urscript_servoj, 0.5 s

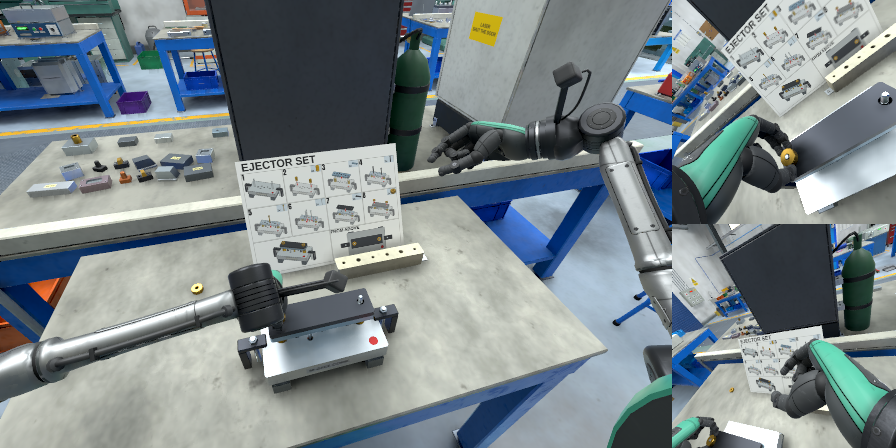R joints 21 44 14 93 88 -76 24, 517 -330 364, 6 84 -54, 100 -8 0, 16, tips 15 25 124, 15 68 125, 6 44 74, -10 40 66, -22 39 60. L joints 62 28 -87 110 25 -86 84, 429 -3 146, -1 1 -100, -100 -1 1, 21, tips 16 -28 124, 24 -66 125, 6 -63 125, -10 -40 65, -21 -39 59. Torso joints 369. Base. Head -15 39. Camera 93 -23 636, 73 -20 -65, -26 -97 1
servoj([0.3677, 0.7649, 0.2356, 1.6238, 1.5327, -1.3238, 0.4234]) # right
rq_move(213) # right
set_thumb([0.015, 0.025, 0.124]) # right
set_index([0.015, 0.068, 0.125]) # right
set_middle([0.006, 0.044, 0.074]) # right
set_ring([-0.010, 0.040, 0.066]) # right
set_little([-0.022, 0.039, 0.060]) # right
servoj([1.0776, 0.4820, -1.5104, 1.9252, 0.4427, -1.4931, 1.4694]) # left
rq_move(198) # left
set_thumb([0.016, -0.028, 0.124]) # left
set_index([0.024, -0.066, 0.125]) # left
set_middle([0.006, -0.063, 0.125]) # left
set_ring([-0.010, -0.040, 0.065]) # left
set_little([-0.021, -0.039, 0.059]) # left
set_torso([0.369])
set_base([0.000, 0.000, 0.0000])
set_head([-0.2614, 0.6819])

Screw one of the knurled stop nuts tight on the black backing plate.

servoj([0.3641, 0.7649, 0.2393, 1.6242, 1.5344, -1.3243, 0.4211]) # right
rq_move(214) # right
set_thumb([0.015, 0.026, 0.124]) # right
set_index([0.015, 0.069, 0.125]) # right
set_ring([-0.010, 0.040, 0.065]) # right
set_little([-0.021, 0.039, 0.059]) # right
servoj([1.2322, 0.6734, -1.6179, 1.9006, 0.8910, -0.8398, 0.5481]) # left
rq_move(240) # left
set_thumb([0.016, -0.041, 0.121]) # left
set_index([0.023, -0.062, 0.124]) # left
set_middle([0.006, -0.058, 0.123]) # left
set_ring([-0.010, -0.040, 0.059]) # left
set_little([-0.021, -0.039, 0.054]) # left
set_base([0.000, 0.000, -0.0001])
set_head([-0.2609, 0.6798])
